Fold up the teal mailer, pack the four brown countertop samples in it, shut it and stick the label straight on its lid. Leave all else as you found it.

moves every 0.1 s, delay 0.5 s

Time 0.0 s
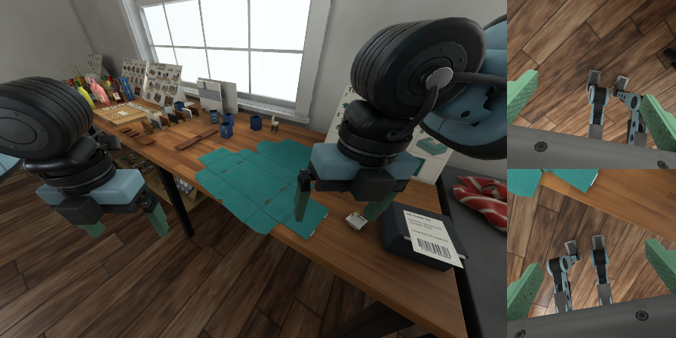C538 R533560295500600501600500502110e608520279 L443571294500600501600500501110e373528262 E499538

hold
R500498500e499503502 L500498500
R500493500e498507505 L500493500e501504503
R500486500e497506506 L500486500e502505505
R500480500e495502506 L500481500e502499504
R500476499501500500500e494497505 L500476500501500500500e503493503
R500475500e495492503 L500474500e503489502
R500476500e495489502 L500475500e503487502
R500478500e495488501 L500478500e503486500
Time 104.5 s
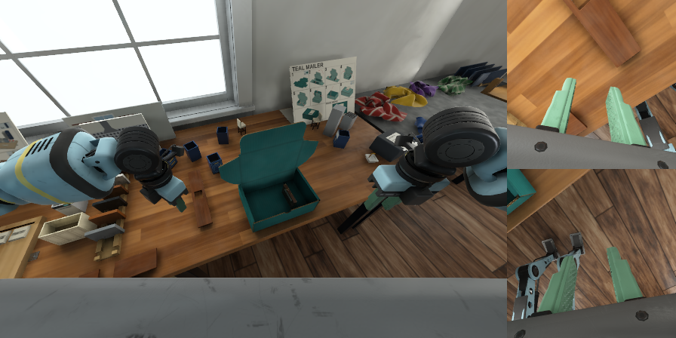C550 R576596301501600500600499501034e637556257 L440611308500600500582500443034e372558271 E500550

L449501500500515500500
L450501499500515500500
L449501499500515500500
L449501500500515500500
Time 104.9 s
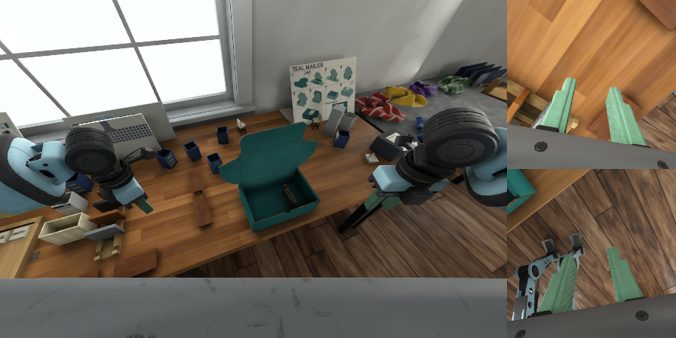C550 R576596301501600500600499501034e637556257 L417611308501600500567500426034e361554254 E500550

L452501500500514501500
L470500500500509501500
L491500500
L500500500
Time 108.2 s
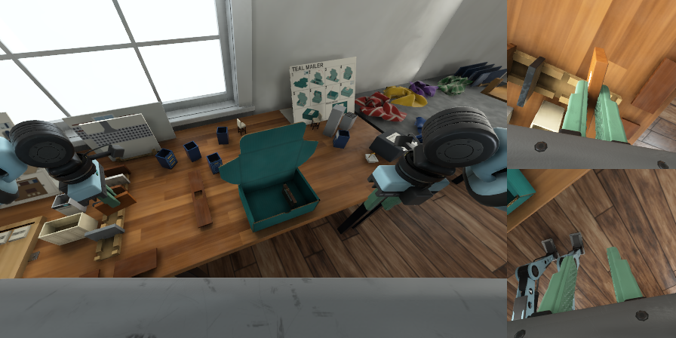C550 R576596301501600500600499501034e637556257 L410607309500600500563500422010e359551250 E500550

L551499501500484499500
L550500501500484499500
L551500501500484500500
L551499502500484500500e540504532
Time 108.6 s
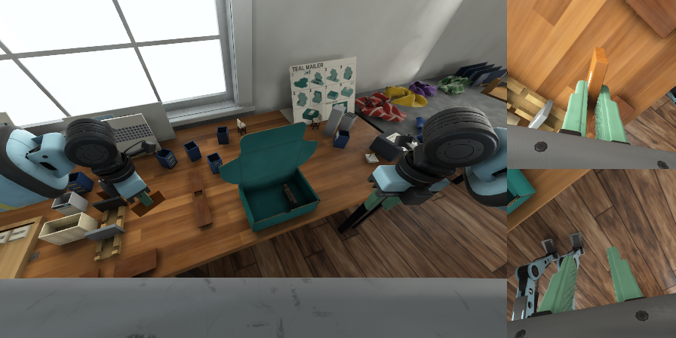C550 R576596301501600500600499501034e637556257 L432607310500600500580500439010e368555266 E500550

L550499502500484500500
L550499502500484500500
L550501504500484500500
L550500507501484500500
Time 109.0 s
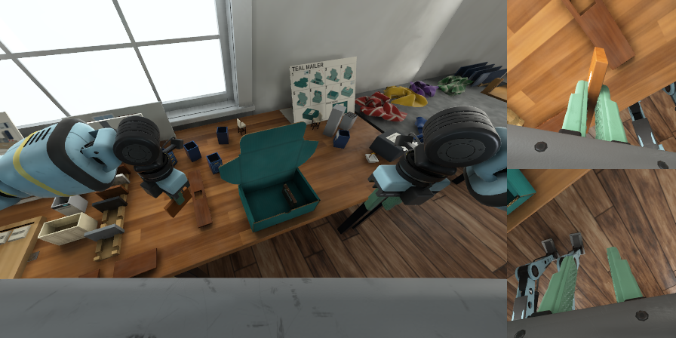C550 R576595301501600500600499501034e637556257 L452607310500600500591500458010e383560282 E500550

L550500509501484499500
L549501511500484499500e547499514
L548501513500485500500
L548501516501485500500
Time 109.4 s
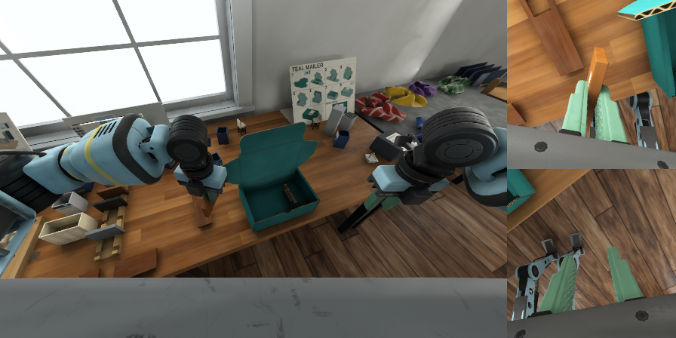C550 R576596301501600500600499501034e637556257 L475607311500600499598500481010e403562294 E500550

L547502517501484499500
L546505517501485499500
L538517514501487500500
L528530510501491500500
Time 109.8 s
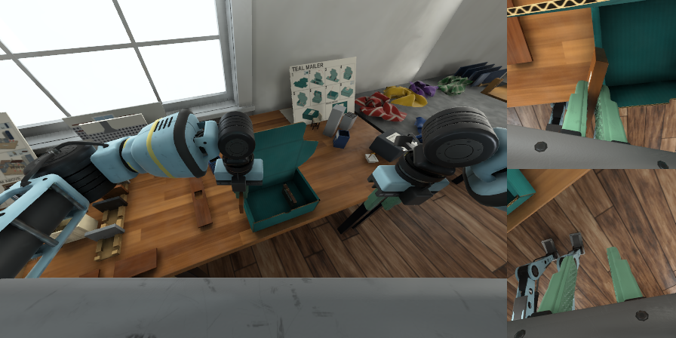C550 R576596301501600500600499501034e637556257 L497607315500600499600500506010e424562301 E500550

L515542506501495499500
L503547503e505519493
L498538501e500515495
L498523501500500500514e500510497
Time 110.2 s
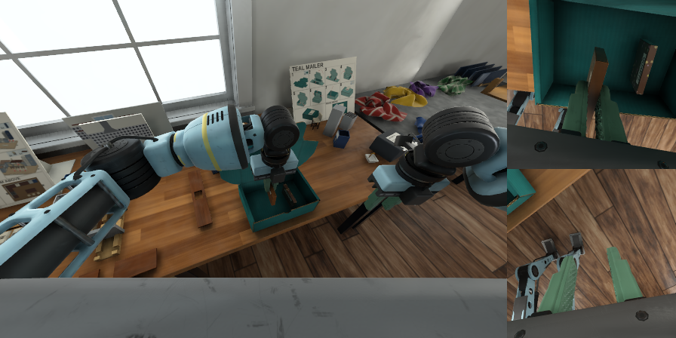C550 R576596301501600500600499501034e637556257 L517609322500600500596500529010e445563301 E500550

L499512500
hold
hold
hold
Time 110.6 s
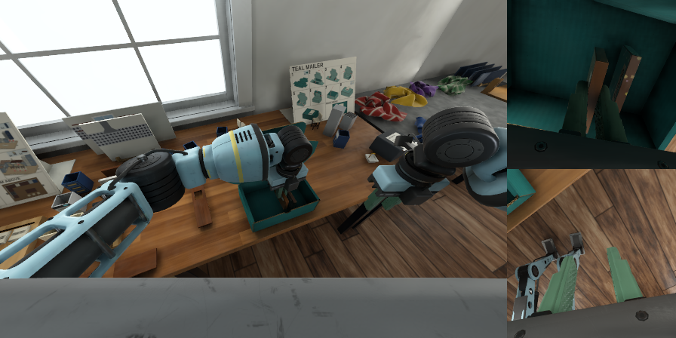C550 R576596301501600500600499501034e637556257 L523627325500600500594500535010e450570298 E500550

hold
hold
hold
L500478500
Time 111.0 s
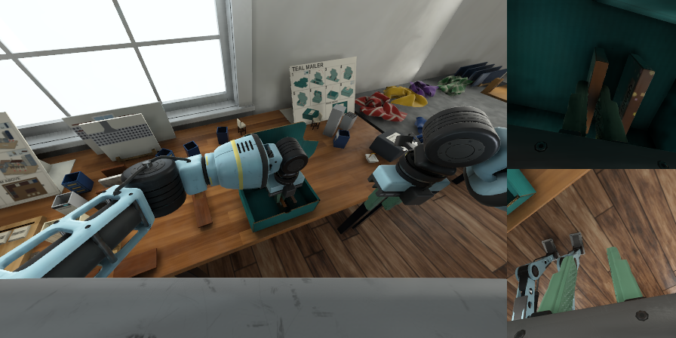C550 R576596301501600500600499501034e637556257 L523631325500600500594500535010e450572298 E500550

L498457500500501500510
L489454497500504500500
L477463491500507500500e472484508
L463478487500511500500e459491505
L454492484499514500500e451499500
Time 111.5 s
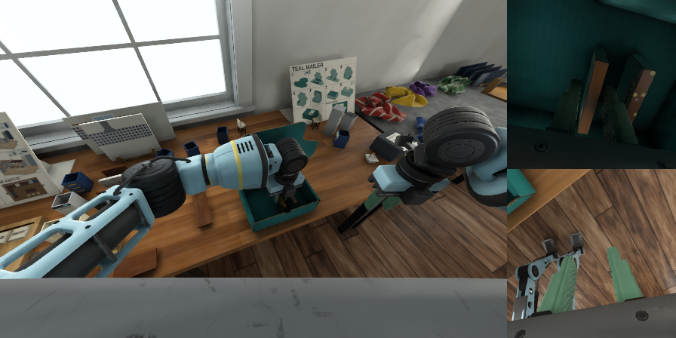C550 R576596301501600500600499501034e637556257 L523630324500600500594500535024e450570298 E500550

L451499482499515500500e449502496
L451500482499515500500e450501493
L450500483499515500500
L450500486499515501500
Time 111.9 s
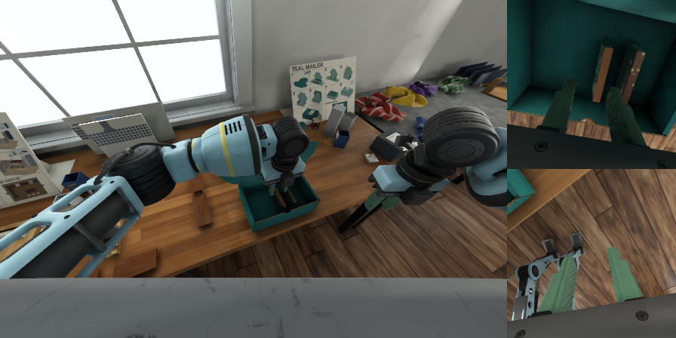C550 R576596301501600500600499501034e637556257 L515612322500600501596499528034e438563301 E500550

L449500490499515501500
L449500495499515500500
L448501501499516500500
L448501505500516500500e457492476
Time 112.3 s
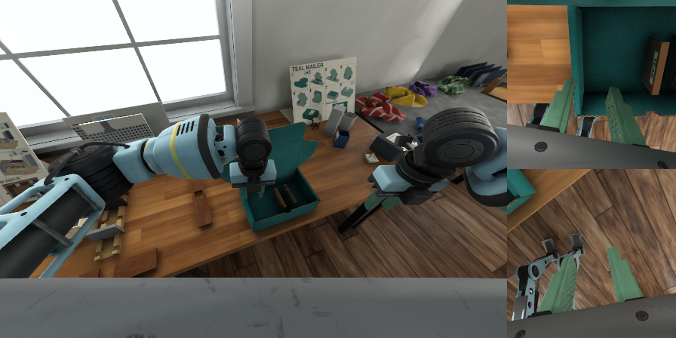C550 R576596301501600500600499501034e637556257 L494611315501600501600499505034e415564298 E500550

L449501508500515500500e461489475
L450501510500515500500
L450500512500515501500
L450501511499514501500
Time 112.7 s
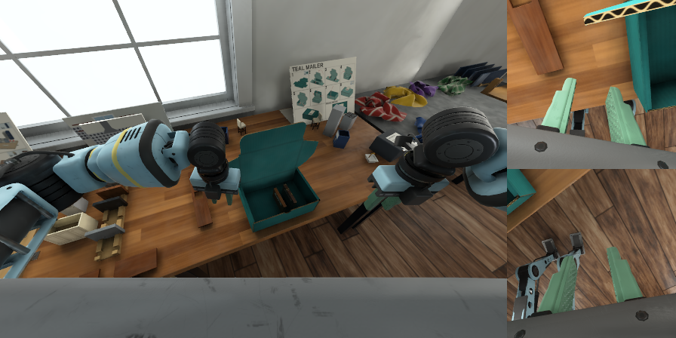C550 R576596301501600500600499501034e637556257 L472610311501600500598500482034e394563290 E500550

L450501511499514500500
L450501512500515500500
L451501512500515500500
L449501511500515500500
